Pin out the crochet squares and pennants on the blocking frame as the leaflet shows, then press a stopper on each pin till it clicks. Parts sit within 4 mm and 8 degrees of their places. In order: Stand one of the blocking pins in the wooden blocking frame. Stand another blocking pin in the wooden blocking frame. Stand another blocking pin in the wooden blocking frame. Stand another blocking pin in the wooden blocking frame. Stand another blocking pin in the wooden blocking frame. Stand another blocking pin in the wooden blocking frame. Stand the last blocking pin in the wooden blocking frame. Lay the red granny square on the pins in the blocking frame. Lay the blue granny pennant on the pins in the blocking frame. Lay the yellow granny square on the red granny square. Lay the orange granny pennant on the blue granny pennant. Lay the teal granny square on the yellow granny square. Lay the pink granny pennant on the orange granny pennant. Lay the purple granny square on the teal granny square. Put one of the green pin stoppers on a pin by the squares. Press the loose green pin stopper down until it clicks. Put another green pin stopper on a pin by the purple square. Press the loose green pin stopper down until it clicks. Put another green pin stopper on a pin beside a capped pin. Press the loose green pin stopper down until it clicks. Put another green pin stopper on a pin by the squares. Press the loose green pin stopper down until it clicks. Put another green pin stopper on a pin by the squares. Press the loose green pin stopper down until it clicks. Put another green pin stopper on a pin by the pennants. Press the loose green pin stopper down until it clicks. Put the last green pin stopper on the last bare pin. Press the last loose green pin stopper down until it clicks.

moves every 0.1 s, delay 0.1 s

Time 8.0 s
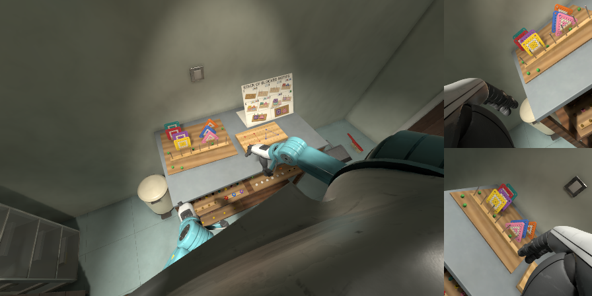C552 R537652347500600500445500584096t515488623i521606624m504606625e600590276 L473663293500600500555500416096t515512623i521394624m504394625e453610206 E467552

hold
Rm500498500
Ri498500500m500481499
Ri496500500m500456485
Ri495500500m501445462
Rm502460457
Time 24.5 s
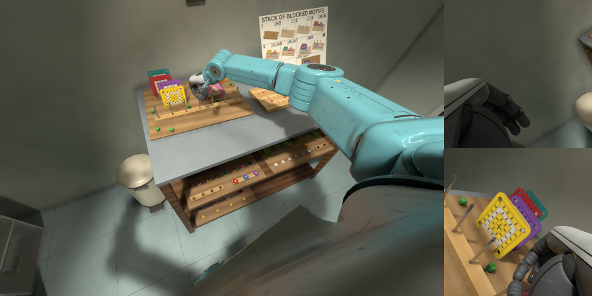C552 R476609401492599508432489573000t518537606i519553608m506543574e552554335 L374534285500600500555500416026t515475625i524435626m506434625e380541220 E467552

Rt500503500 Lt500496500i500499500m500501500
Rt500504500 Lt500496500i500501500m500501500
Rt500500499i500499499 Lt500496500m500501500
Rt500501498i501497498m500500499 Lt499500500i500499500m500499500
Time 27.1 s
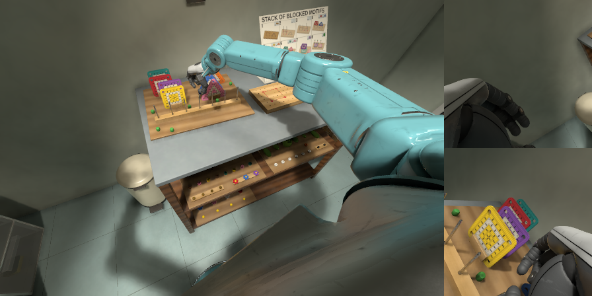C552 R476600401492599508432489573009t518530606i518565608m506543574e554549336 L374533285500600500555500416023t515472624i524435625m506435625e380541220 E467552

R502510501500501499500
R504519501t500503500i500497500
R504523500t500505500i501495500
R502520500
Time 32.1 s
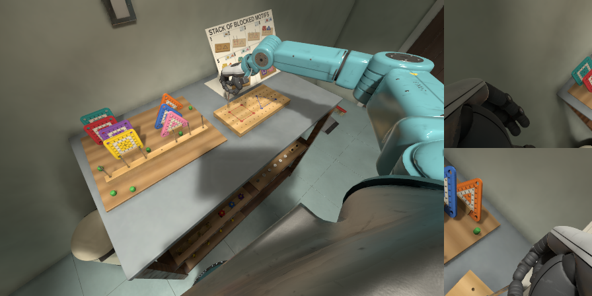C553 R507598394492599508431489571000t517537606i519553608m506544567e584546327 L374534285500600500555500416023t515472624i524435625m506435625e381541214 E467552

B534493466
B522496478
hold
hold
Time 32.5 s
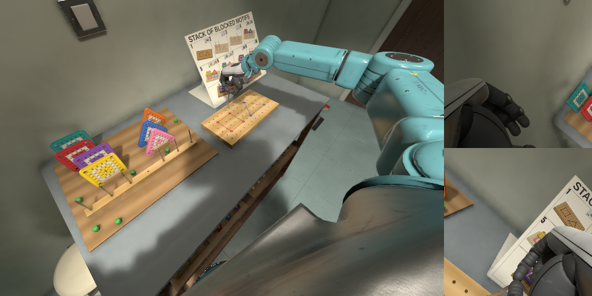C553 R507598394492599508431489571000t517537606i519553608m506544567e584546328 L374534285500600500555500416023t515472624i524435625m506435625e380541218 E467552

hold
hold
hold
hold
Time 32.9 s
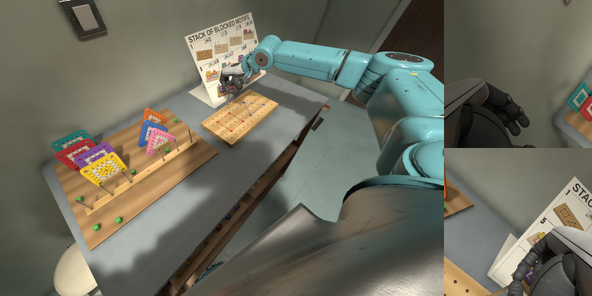C552 R507598394492599508431489571000t517537606i519553608m506544567e584546328 L374533285500600500555500416023t515472624i524435625m506435625e380541219 E467552

hold
hold
R500500500
hold
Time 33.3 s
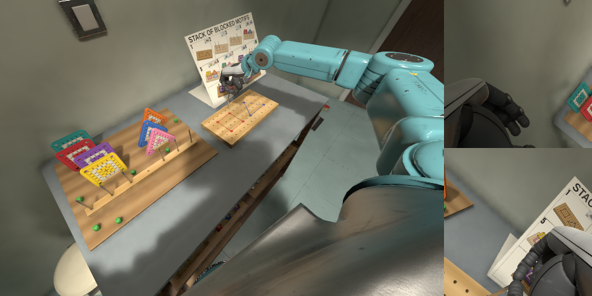C552 R507598394492599508431489571000t517537606i519553608m506544567e584546329 L374533285500600500555500416023t515472624i524435625m506435625e380541220 E467552

hold
R503505497
R506509495
R507512495
R504511497
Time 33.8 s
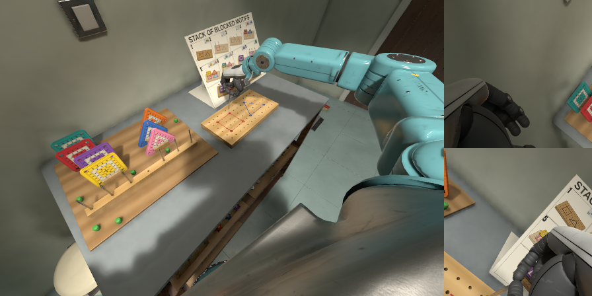C552 R509600393492599508431489571000t517537606i519553608m506544567e586546328 L374533285500600500555500416023t515472624i524435625m506435625e380541220 E467552

R501507499
hold
hold
hold
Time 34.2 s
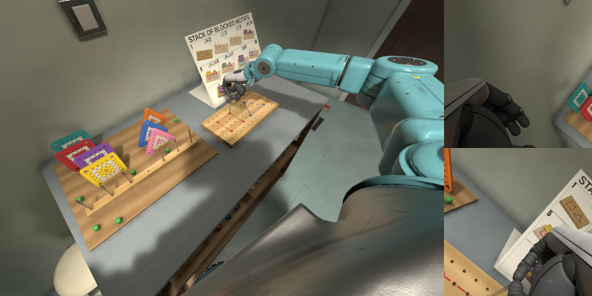C552 R510603393492599508431489571000t517537606i519553608m506544567e587547327 L374533285500600500555500416023t515472624i524435625m506435625e380541220 E467552

R500500500501500499500
R499501501
R498501501502500498500
R499502501502501498500
R499502501502500498500
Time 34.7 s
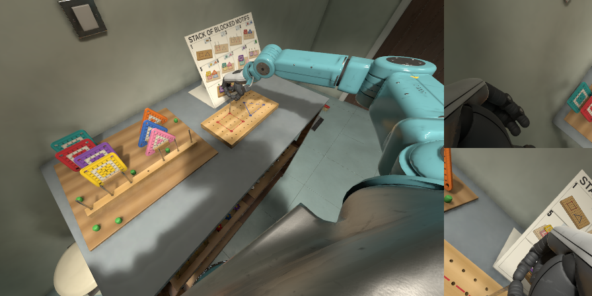C552 R509603393494599510431489571000t517537606i519553608m506544567e586547328 L374533285500600500555500416023t515472624i524435625m506435625e380541220 E467552

R499502501502500498500
hold
R499500500
R500501500
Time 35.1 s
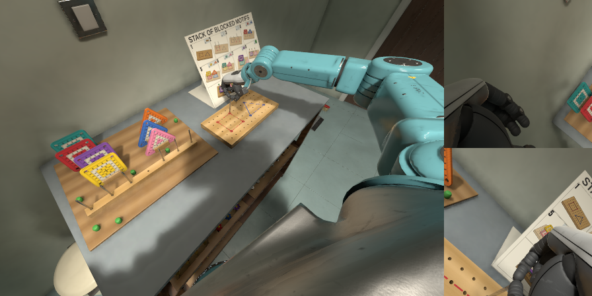C552 R509604393496599512431488571000t517537606i519553608m506544567e585548328 L374533285500600500555500416023t515472624i524435625m506435625e380541220 E467552

R500504500
R500506500
R500506500
R500506500
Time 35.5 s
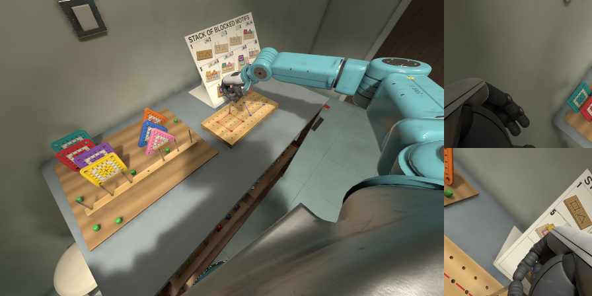C552 R509605393496599512431489571000t517537606i519553608m506544567e585548328 L374533285500600500555500416023t515472624i524435625m506435625e380541220 E467552

R500506500
R500506500
R500506500
R500506500
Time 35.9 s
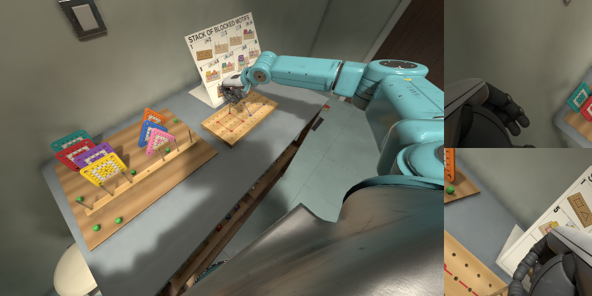C552 R509607393496599512431488571000t517537606i519553608m506544567e585549328 L374533285500600500555500416023t515472624i524435625m506435625e380541220 E467552

R500505500
R500503500
hold
hold
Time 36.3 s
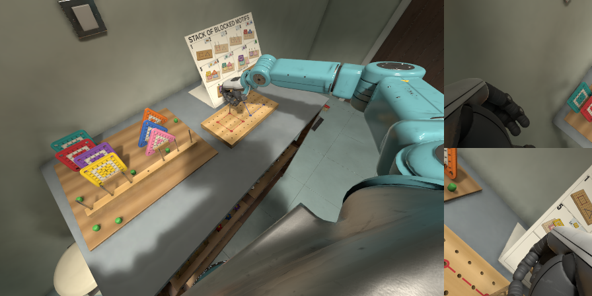C552 R509609393496599512431488571000t517537606i519553608m506544567e585550328 L374533285500600500555500416023t515472624i524435625m506435625e380541220 E467552

Rt500501499i500498499
Rt500501500i500499500
Rt500499500i500501500
Rt500498500i500502500
Rt500497500i500502500
Rt500497500i499503500
Rt500494501i499508500m500500502
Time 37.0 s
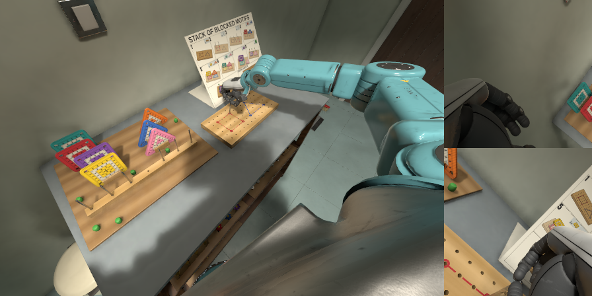C552 R509610393496599512431489571000t517535606i519555608m506544567e585550328 L374533285500600500555500416023t515472624i524435625m506435625e380541220 E467552

Rt500494502i499509500m500501503
Rt500497501m500501504
Rm500500502
Rm500499504
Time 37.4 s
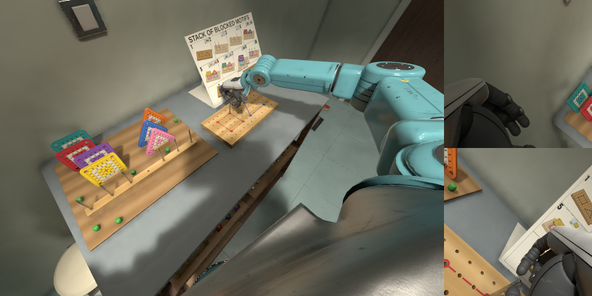C552 R509610393496599512431488571010t517529607i518564608m506545570e585550328 L374533285500600500555500416023t515472624i524435625m506435625e380541220 E467552

hold
Rm500499503
hold
hold
R500491500
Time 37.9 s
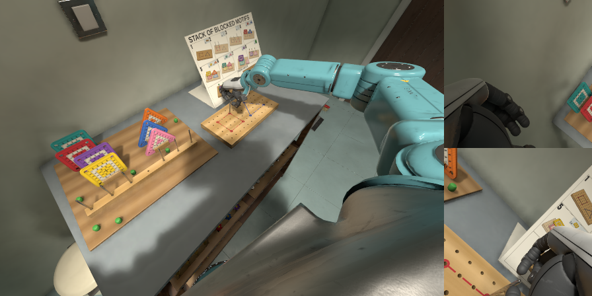C552 R509610393496599512431488571009t517530607i518565608m506543574e585550328 L374533285500600500555500416023t515472624i524435625m506435625e380541220 E467552

R500480499
R498468498
R495463495500498500500
R483471483500493500500
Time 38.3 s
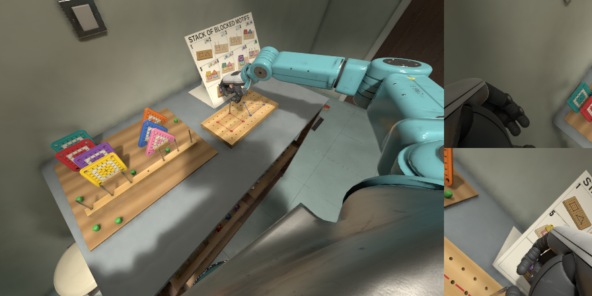C552 R509602393496599512431488571009t517530607i518565608m506543574e586548328 L374533285500600500555500416023t515472624i524435625m506435625e380541220 E467552

R470485470499489500500e494494504
R463495462499487499500
R461498461499487500500
R461500461499487500500
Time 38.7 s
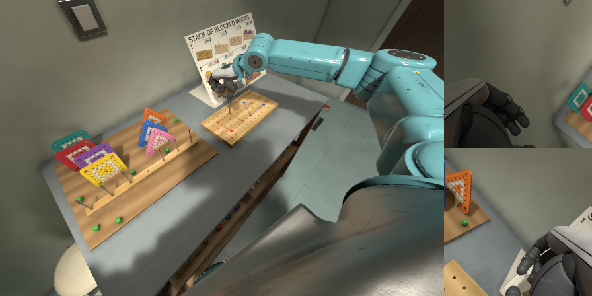C552 R498594382495599511422489561009t517530607i518565608m506543574e584545329 L374533285500600500555500416023t515472624i524435625m506435625e380541220 E467552

R462501461499486500500
R462501460499486500500
R461500460498487501500e478503507
R461500460498487501500e474501508
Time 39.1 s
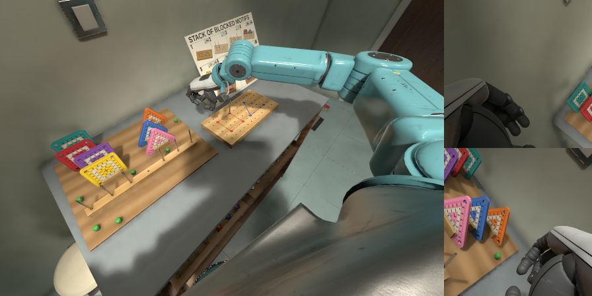C552 R481594365493599509411490544009t517530607i518565608m506543574e577547332 L374533285500600500555500416023t515472624i524435625m506435625e380541220 E467552

R461500461499486500500
R462500461499486500500
R462500461499486500500
R462500461499487501500
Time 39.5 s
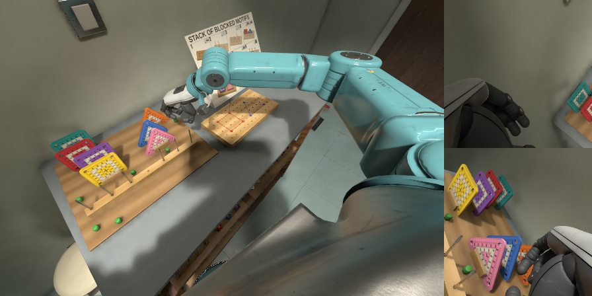C552 R465594348491599506404490526009t517530607i518565608m506543574e565548335 L374533285500600500555500416023t515472624i524435625m506435625e380541220 E467552

R461500461499487501500
R461500461499486500500e462501500
R461500461499486500500e460499498
R462499461499487501500
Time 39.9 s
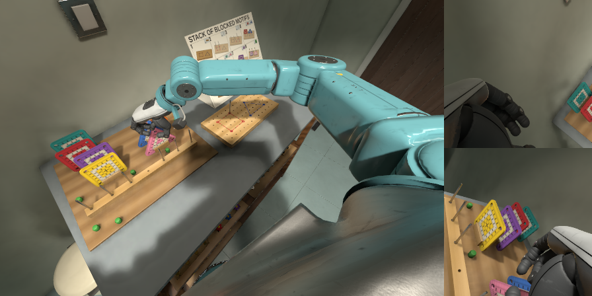C552 R448594332490599502401490507009t517530607i518565608m506543574e549550335 L374533285500600500555500416023t515472624i524435625m506435625e380541220 E467552

R463501462499487501500
R466506466499488501500
R471511471499490500500
R482516482500494500500
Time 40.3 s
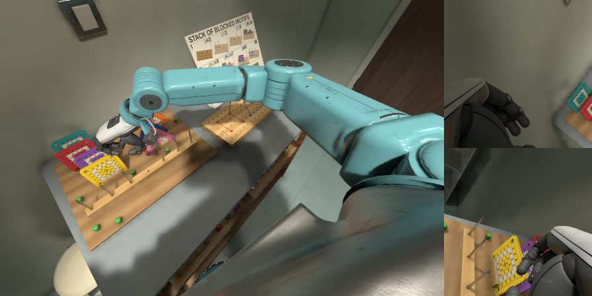C552 R433595316490599499401490488009t517530607i518565608m506543574e532552333 L374533285500600500555500416023t515472624i524435625m506435625e380541220 E467552

R493518492
R499513498500499501500
hold
hold
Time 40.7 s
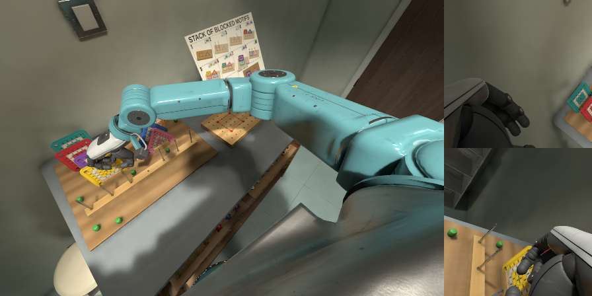C552 R428601311490599498402489482009t517530607i518565608m506543574e527555330 L374533285500600500555500416023t515472624i524435625m506435625e380541220 E467552

hold
R501510501
R501519501t500503500i500497500
R501522500500501500500t500505500i500495500e501508498
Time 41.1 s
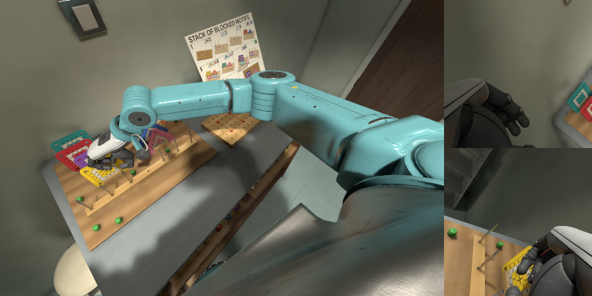C552 R428603311489599498402489482009t517530607i518565608m506543574e527556330 L374533285500600500555500416023t515472624i524435625m506435625e380541220 E467552

R500518500i500495500
R500511500
R500504500i500498500
Rt500498499i500498499
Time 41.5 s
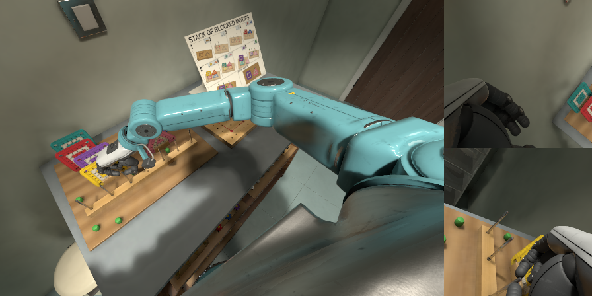C552 R428610311489599498402489483002t517534607i518560608m506543574e527559329 L374533285500600500555500416023t515472624i524435625m506435625e380541220 E467552

Rt501500499i501497499m500500497
Rt500503500i500495500m500501500
Rm500500501
Rt500504500i501496500
Rt500503500i500496500
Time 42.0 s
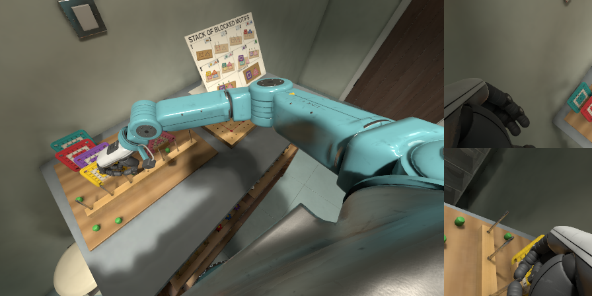C552 R428610311489599498402489483000t517536607i519555608m507544573e527559329 L374533285500600500555500416023t515472624i524435625m506435625e380541220 E467552

Rt500499499i500499499
Rt500501498i500498498m500500497
hold
Rt501503499i501497499m500500497
Rm500500497
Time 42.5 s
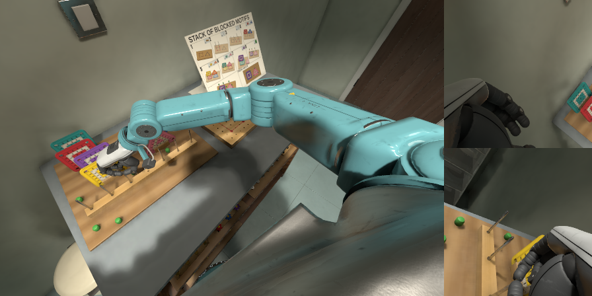C552 R428610311489599498402489483000t517537606i519553607m507543572e527559329 L374533285500600500555500416023t515472624i524435625m506435625e380541220 E467552

Rm500500497
R500499500m500500497
R500491500m500500497
R500480500
